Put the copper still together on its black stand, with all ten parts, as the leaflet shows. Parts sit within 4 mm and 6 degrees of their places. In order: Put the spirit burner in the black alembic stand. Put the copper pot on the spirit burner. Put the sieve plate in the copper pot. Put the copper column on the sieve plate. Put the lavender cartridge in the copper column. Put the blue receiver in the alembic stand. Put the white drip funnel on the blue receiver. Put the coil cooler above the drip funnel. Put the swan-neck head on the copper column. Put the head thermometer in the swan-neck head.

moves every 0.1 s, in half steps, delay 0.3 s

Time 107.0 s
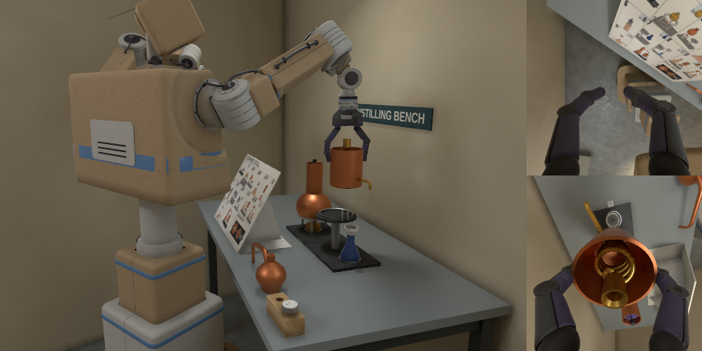C512 R562551562500600499400500500091t500445646i500554647e538473512 L435543640500600500578500437026t500522646i500479647e383463624

R496548501502510501500
R497524497
R499508496
R497504495
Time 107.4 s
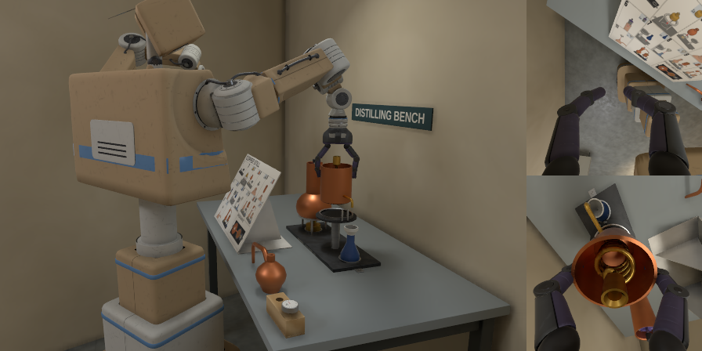C512 R557566569500600499402500521091t500445646i500554647e539482519 L435543640500600500578500437026t500522646i500479647e383463624

hold
R497498497
hold
hold
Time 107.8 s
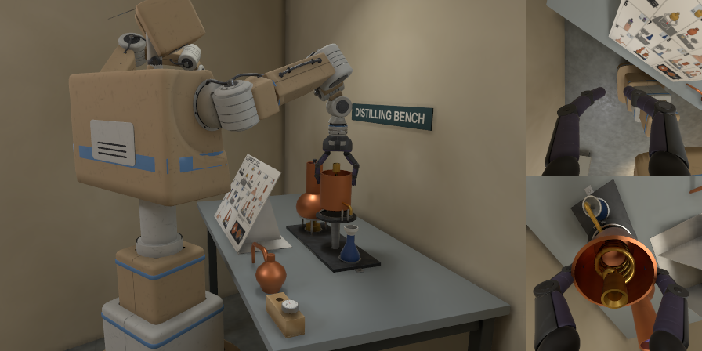C512 R557571569499600500403499522091t500445646i500554647e541485518 L435543640500600500578500437026t500522646i500479647e383463624

hold
hold
hold
R499496496
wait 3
R499496497499502497500
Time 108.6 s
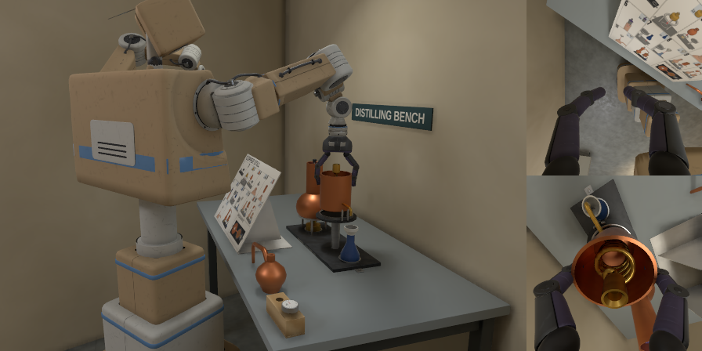C512 R557571569499600500402499522091t500445646i500554647e541485518 L435543640500600500578500437026t500522646i500479647e383463624

R499500497499504497500
R501504496500504500500
R501506496500504500500
R501506496500504500500
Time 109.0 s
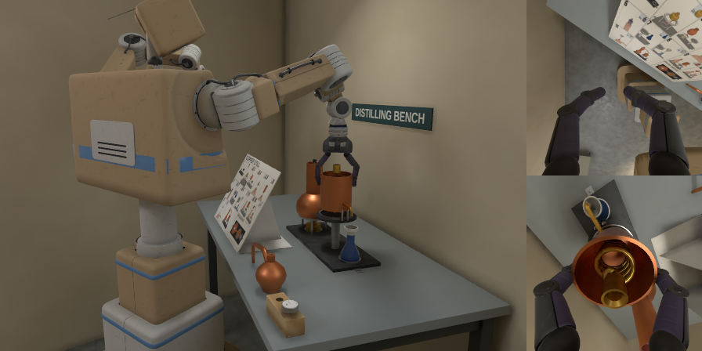C512 R558571569500600500403500523091t500445646i500554647e541485518 L435543640500600500578500437026t500522646i500479647e383463624

R499506497
R497506497
R497506497
R497506497
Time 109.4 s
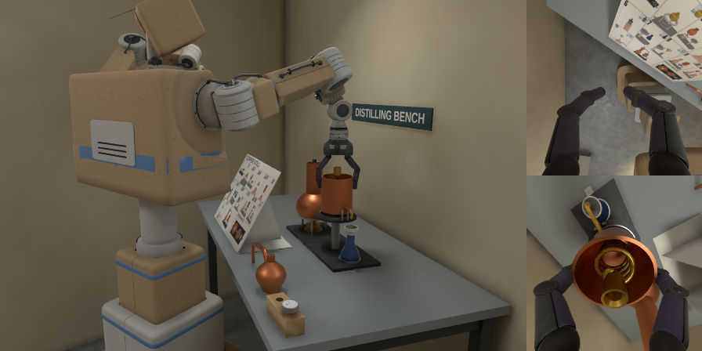C512 R558574569500600500403500526091t500445646i500554647e541486519 L435543640500600500578500437026t500522646i500479647e383463624

R499506497
R499506497
R499506497
R497504497
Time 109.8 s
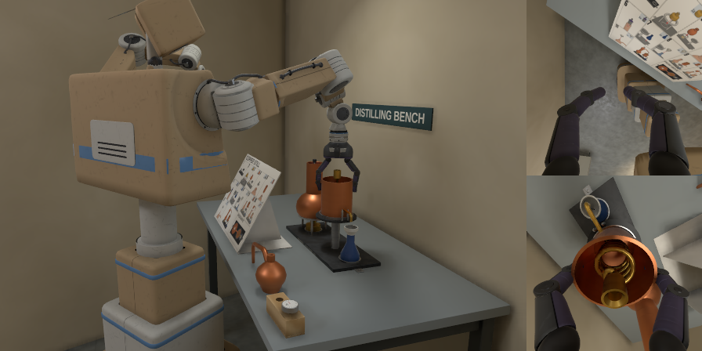C512 R558576568500600500403500526091t500445646i500554647e542488519 L435543640500600500578500437026t500522646i500479647e383463624

R497502497
hold
R497496497
hold
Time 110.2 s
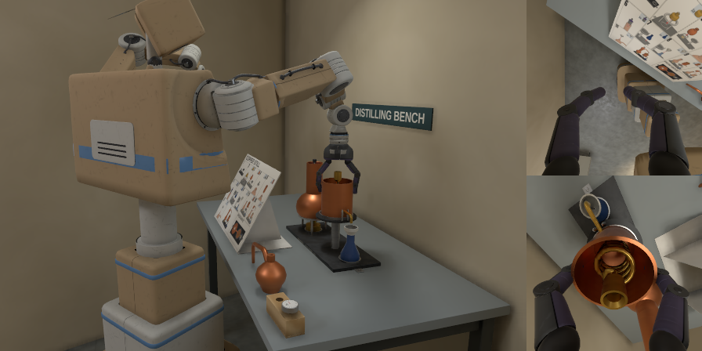C512 R558577569500600500403500526092t500445646i500554647e542489519 L435543640500600500578500437026t500522646i500479647e383463624

hold
R497496497
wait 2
R496498499t500513501i500480500 L498506493t500512500i500488500
R496494499t500499500i500500501 L498518485497498503500t500524500i500476500
R497484497t500498500i500502500 L498536472492496506500t500533500i500466500
R499472497t500496500i500504500 L497552461489494509500t500527500i500471500
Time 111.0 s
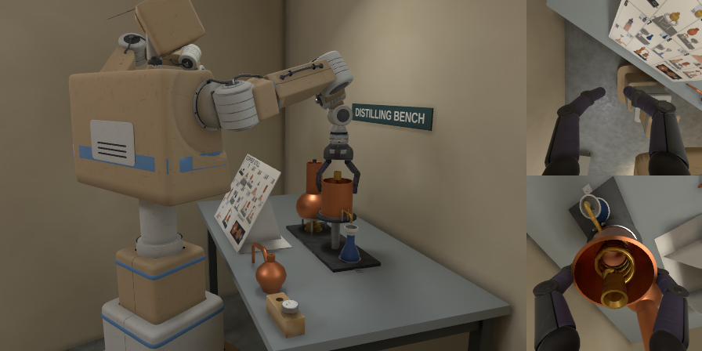C512 R558577568500600500403500526092t500445646i500554647e542489519 L435543640500600500578500437026t500522646i500479647e383463624

R497454497t500490500i500510500 L496566453484492512500i500482499
R497444497t500490500i500512500 L495574448481490513500
R494450494t500494500i500507500 L497568449484490512500
R490458486 L496560453487492508500
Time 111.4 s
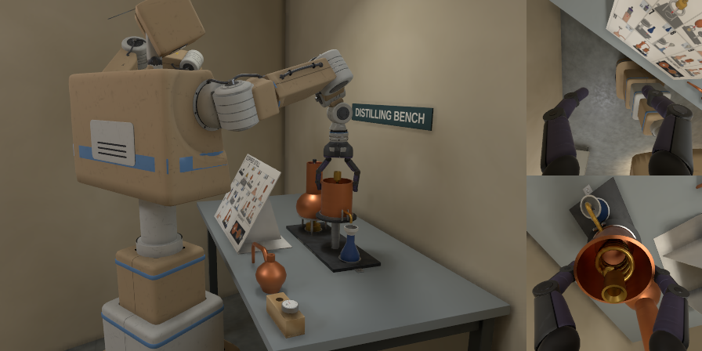C512 R558575569500600500403500526096t500443646i500556647e541487519 L435548636497600497579500439081t500550646i500453648e385466626

R473460466 L497540463490494505500
R456460446500500500500e515462444 L495526475
R448462433e515458433 L498510487497498501500
R446466433e511466438
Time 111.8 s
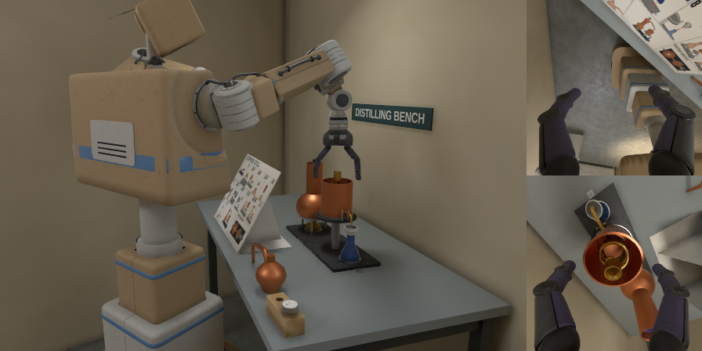C512 R557565568500600500403500526117t500433646i500567647e540482517 L435564625489598483583500445103t500560646i500441647e391475630

R456474446e504474455 L499498497
R471486466e495478475
R483494482
R492496493
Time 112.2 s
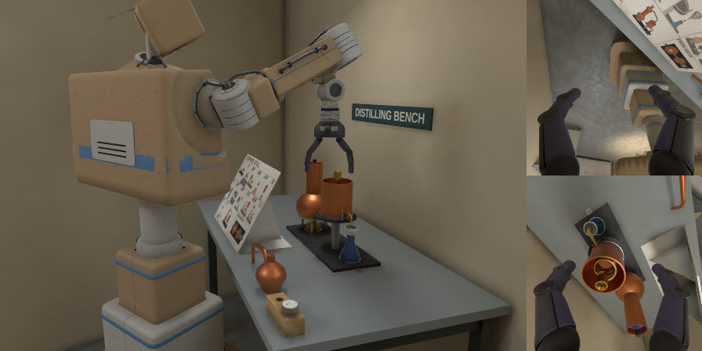C512 R548557556501600501403501526117t500433646i500566647e544473503 L434568622487597480584500446103t500560646i500440647e392478631

hold
hold
hold
hold
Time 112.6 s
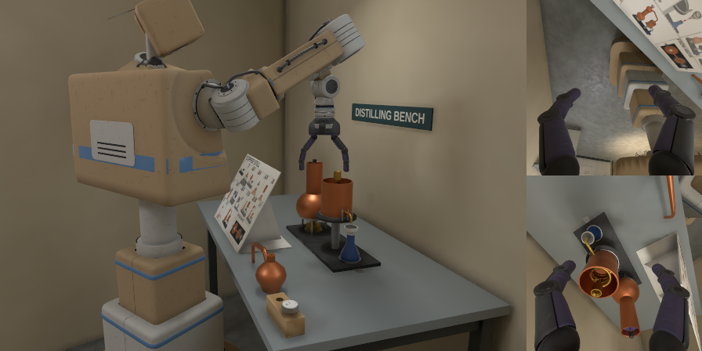C512 R544556551501600500403501526117t500433646i500566647e544470499 L434568622487597480584500446103t500560646i500440647e392478631

B499499497
B496497487
B492493472
B487489457
B483486444
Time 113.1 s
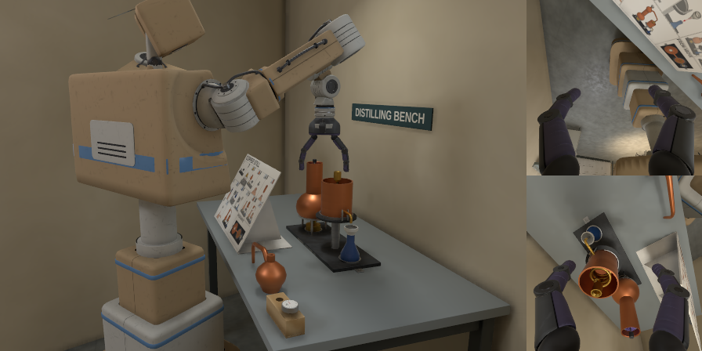C512 R544556551500600500403500526117t500433646i500566647e544470498 L435568622487597480584500446103t500560646i500440647e393478631

B480484434
B479483429
B477482425
B477481423
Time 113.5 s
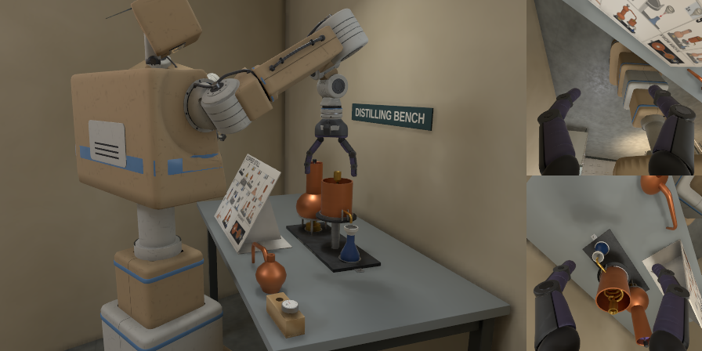C512 R547556531500600500407501537117t500433646i500566647e541470478 L446568614485597482578500437103t500560646i500440647e406478627

B478482428
B480484435
B483487445
B488490458
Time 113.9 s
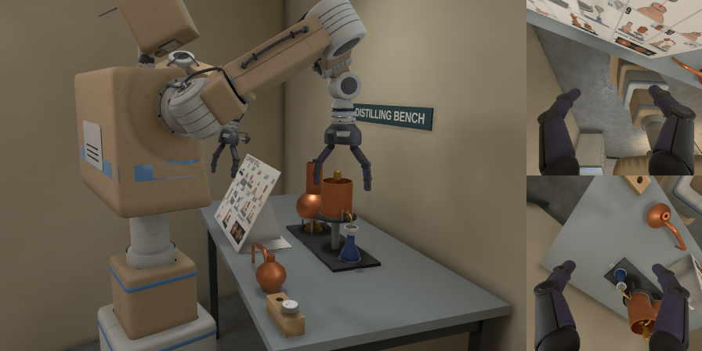C512 R548556498500600500415500553117t500433646i500566647e529470443 L464568598482597485565500424103t500560646i500440647e429478617

B492493471
B496496486
B499497490
B501494482
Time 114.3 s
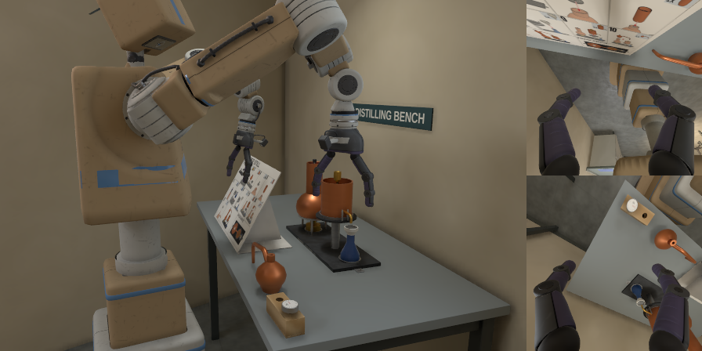C512 R541556464500600500427500568117t500433646i500566647e516470419 L478568578479597489549500413103t500560646i500440647e445478606

B502489467
B502484452
B502480440
B502476431
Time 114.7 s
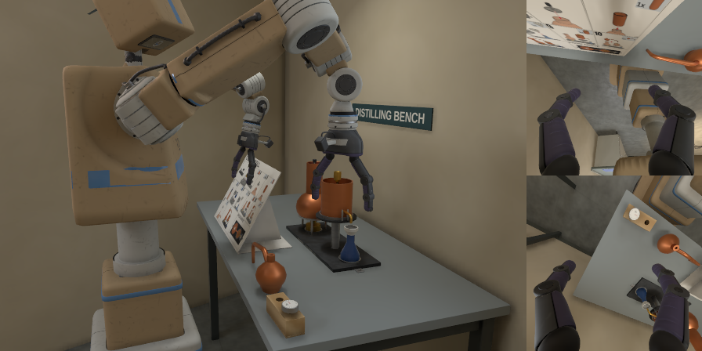C512 R540555457500600499430501572117t500433646i500566647e512470412 L482568574479597489545500411103t500560646i500440647e450478603

B502474425
B502474422
B502475424
B501476430
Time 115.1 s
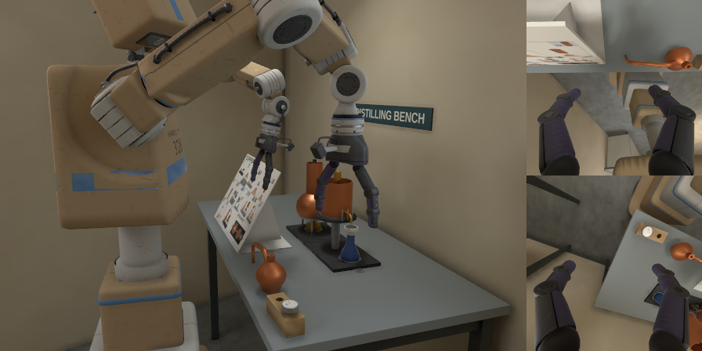C512 R537556431500600500443500582117t500433646i500566647e502470391 L498568556478597493530500405103t500560646i500440647e471478590

B501478437
B501482447
B502487460
B501492475
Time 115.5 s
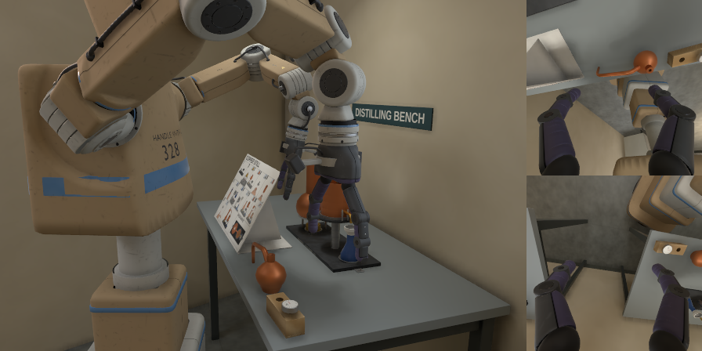C512 R526556398500600500462500592117t500433646i500566647e483470366 L514568528477597498509500400103t500560646i500440647e496478567

hold
hold
hold
hold
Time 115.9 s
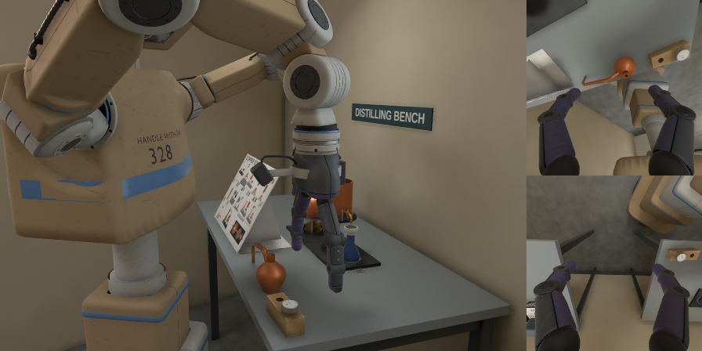C512 R516556380500600500473500596117t500433646i500566647e470470354 L521568510477597501497500400103t500560646i500440647e507478552

hold
hold
hold
L494510500500500503500
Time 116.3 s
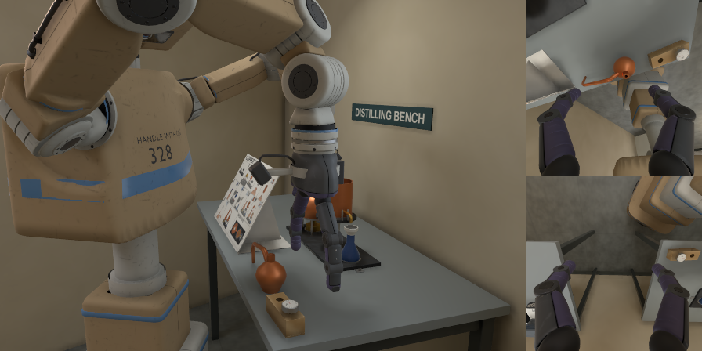C512 R516555380500600500473500596117t500433646i500566647e470470354 L521568511477597501496500400103t500560646i500440647e507478551

L492524497500498506500
L485548489499494511500
L478568485500492518500
L471584480500490524500
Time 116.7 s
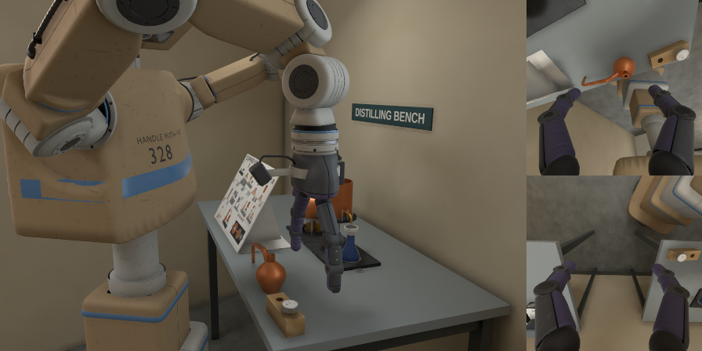C512 R516556380500600500473500596117t500433646i500566647e470470354 L520569510476597501496500400103t500560646i500440647e508478551

L469590477500488527500
L469590477499488525500
L473586482499490523500
L482570489498492515500
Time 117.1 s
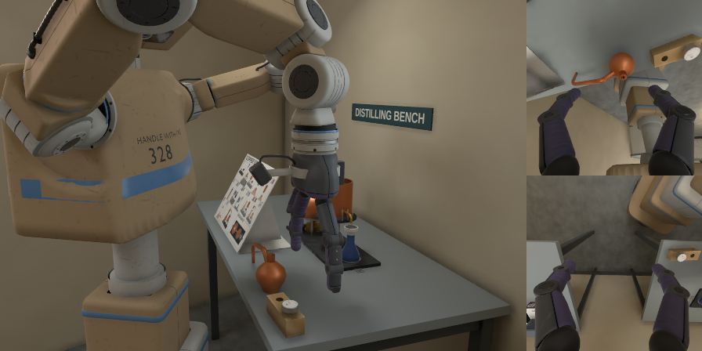C512 R516556380500600500473500596117t500433646i500566647e470470354 L516582507464593500502500400103t500560646i500440647e512489546

L492556497
L497534500499498501500
L499520501
L499510501
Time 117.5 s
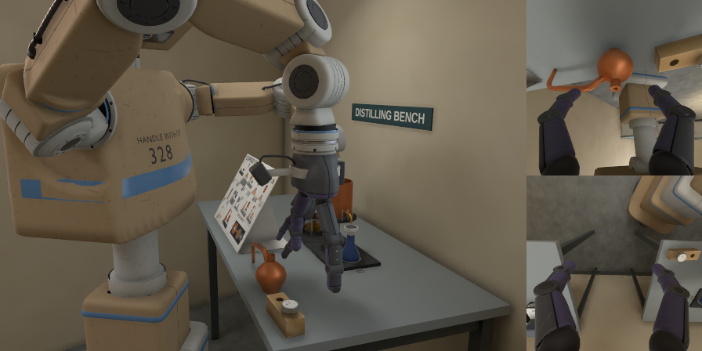C512 R516556380500600500473500596117t500433646i500566647e470470354 L511600503449586496509501400103t500560646i500440647e516505539

L499504501
L497502500
hold
hold
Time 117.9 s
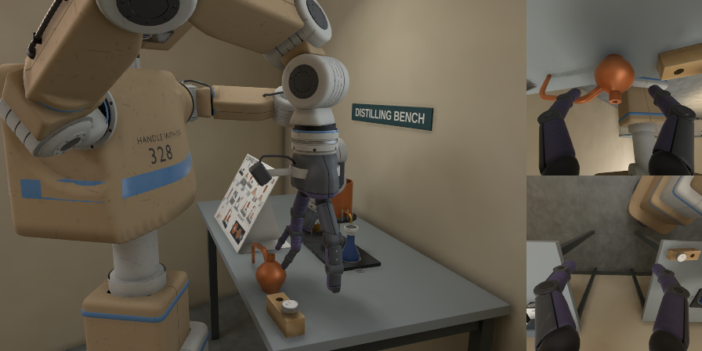C512 R516556380500600500473500596117t500433646i500566647e470470354 L511606503448585495510500400103t500560646i500440647e516509537

L497498503
hold
hold
hold
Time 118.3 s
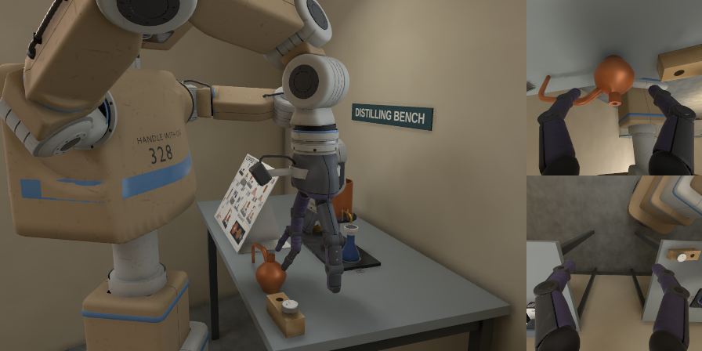C512 R516556380500600500473500596117t500433646i500566647e470470354 L511606503448585495510500400103t500560646i500440647e516510537

hold
L492508500t500494500i500505500
L486518499
L479528500t500495500i500505500
L476534500i500505500
L473536500i500505500
